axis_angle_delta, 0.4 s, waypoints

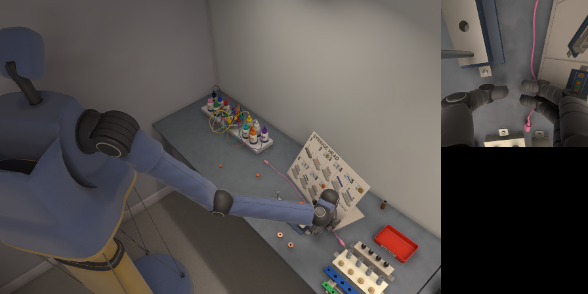R 257 -1005 19, 1 -1 -100, 64 -77 1, 20, tips 0 -22 159, 15 20 160, -15 20 160. Base. Camera -585 -845 1402, 67 24 -70, 23 -97 -10

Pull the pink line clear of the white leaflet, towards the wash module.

position: 0.7 -0.5 0.0; rotation: -0.14 -0.77 0.63 0.2; gripper: 2.0; thumb: 0.0 0.0 0.0; index: 0.0 0.0 0.0; middle: 0.0 0.1 0.0
base: 0.0 0.0 0.0
